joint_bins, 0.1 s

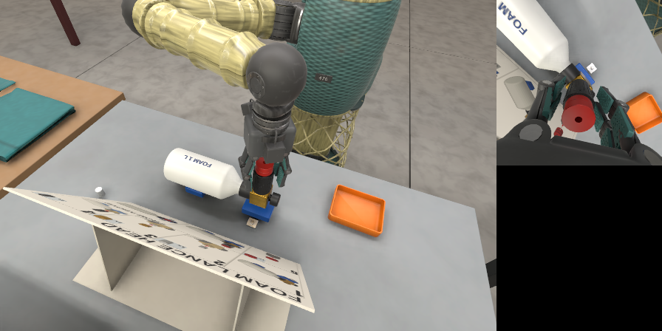R joints 107 31 88 92 104 96 -149, 771 -53 129, 1 0 -100, -52 85 0, 57. Torso joints 479. Camera 1109 20 563, -62 -20 -76, -34 94 4

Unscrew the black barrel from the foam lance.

129 128 127 128 129 127 142 129 128
